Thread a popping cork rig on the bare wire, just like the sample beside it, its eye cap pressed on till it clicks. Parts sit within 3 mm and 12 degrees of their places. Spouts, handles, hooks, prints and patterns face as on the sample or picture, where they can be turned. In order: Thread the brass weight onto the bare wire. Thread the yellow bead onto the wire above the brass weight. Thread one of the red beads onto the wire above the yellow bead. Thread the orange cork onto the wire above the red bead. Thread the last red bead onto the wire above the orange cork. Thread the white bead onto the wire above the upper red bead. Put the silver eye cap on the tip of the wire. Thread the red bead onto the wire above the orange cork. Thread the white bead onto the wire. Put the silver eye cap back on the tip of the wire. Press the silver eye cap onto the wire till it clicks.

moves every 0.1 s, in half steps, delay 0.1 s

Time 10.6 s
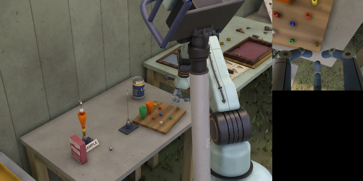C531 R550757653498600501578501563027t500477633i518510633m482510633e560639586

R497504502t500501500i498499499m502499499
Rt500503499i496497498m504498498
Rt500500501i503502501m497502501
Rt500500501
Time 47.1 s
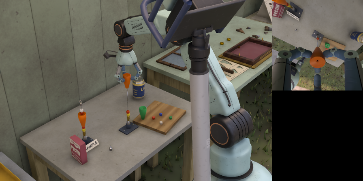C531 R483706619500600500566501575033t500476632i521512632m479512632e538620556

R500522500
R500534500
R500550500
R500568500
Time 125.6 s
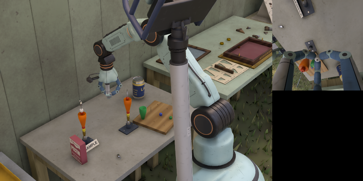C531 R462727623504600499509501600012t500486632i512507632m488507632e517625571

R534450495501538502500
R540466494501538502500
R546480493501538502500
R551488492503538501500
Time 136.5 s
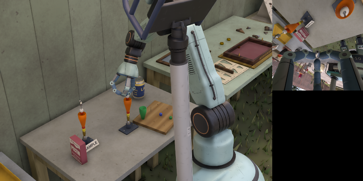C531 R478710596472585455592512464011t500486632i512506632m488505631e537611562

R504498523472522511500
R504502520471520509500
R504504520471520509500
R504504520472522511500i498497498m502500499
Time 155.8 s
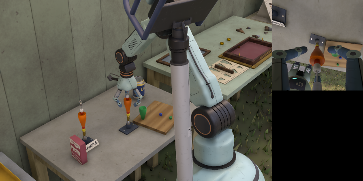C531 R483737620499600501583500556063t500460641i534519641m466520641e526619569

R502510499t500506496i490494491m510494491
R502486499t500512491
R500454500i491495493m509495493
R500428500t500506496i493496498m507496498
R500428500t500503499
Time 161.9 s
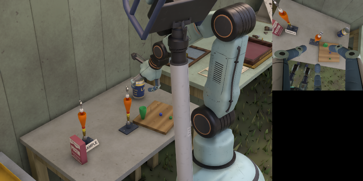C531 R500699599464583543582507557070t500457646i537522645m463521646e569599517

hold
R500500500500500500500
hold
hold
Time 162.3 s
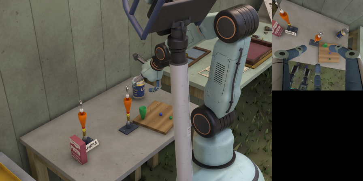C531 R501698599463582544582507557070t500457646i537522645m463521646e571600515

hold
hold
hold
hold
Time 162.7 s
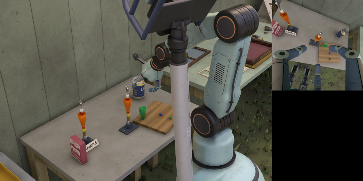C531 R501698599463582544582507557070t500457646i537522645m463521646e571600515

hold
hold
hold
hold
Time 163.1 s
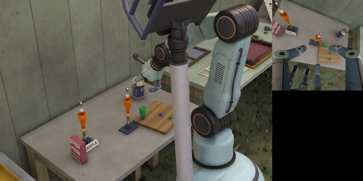C531 R501698599463582544582507557070t500457646i537522645m463521646e571600515

done
